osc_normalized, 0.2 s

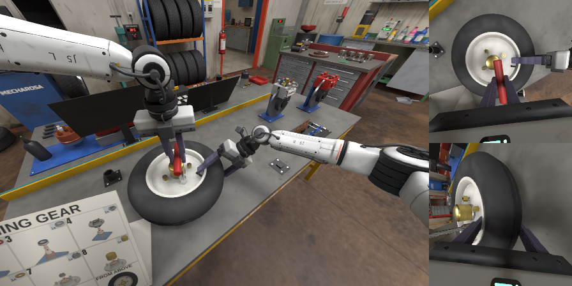R 497 18 877, -9 70 -71, 9 -71 -70, 94. L 443 112 1031, 3 -1 -100, 18 -98 1, 21. Base. Head 0 43. Camera 153 0 1366, 73 0 -68, 0 -100 0

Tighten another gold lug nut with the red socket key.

[0.000, 0.000, 0.000, 0.000, 0.000, 0.000, -0.31, 0.005, 0.002, 0.005, 0.000, -0.023, -0.630, 1.00, 0.000, 0.000, 0.000, 0.000, 0.000]
